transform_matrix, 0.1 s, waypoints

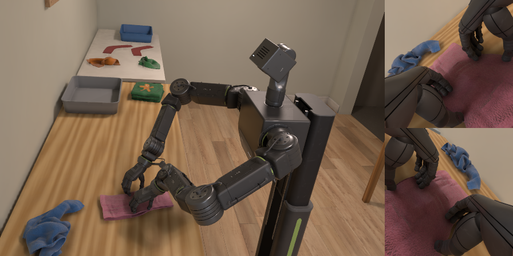R 536 -85 19, -2 9 -100, 87 50 2, 41, tips 12 13 104, 18 66 106, 3 66 105, -11 66 102, -23 68 92. L 508 19 19, 3 -8 -100, -100 0 -3, 40, tips 13 -13 105, 17 -65 105, 3 -66 106, -10 -66 102, -23 -68 92. Base. Camera 551 1151 964, -16 -88 -46, -99 13 10
right matrix: -0.501 0.865 -0.024 0.536 0.861 0.501 0.087 -0.085 0.087 0.023 -0.996 0.019; gripper: 0.041; thumb: 0.012 0.013 0.104; index: 0.018 0.066 0.106; middle: 0.003 0.066 0.105; ring: -0.011 0.066 0.102; little: -0.023 0.068 0.092
left matrix: -0.001 -1.000 0.026 0.508 -0.997 -0.001 -0.077 0.019 0.077 -0.026 -0.997 0.019; gripper: 0.040; thumb: 0.013 -0.013 0.105; index: 0.017 -0.065 0.105; middle: 0.003 -0.066 0.106; ring: -0.010 -0.066 0.102; little: -0.023 -0.068 0.092
base: 0.000 0.000 0.000

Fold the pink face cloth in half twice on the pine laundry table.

right matrix: -0.520 0.854 -0.026 0.536 0.849 0.520 0.091 -0.085 0.091 0.026 -0.996 0.026; gripper: 0.040; index: 0.018 0.066 0.105; middle: 0.004 0.067 0.106
left matrix: 0.021 -0.999 0.027 0.509 -0.996 -0.023 -0.085 0.018 0.086 -0.025 -0.996 0.024; thumb: 0.013 -0.012 0.105; index: 0.017 -0.066 0.105; middle: 0.003 -0.064 0.106
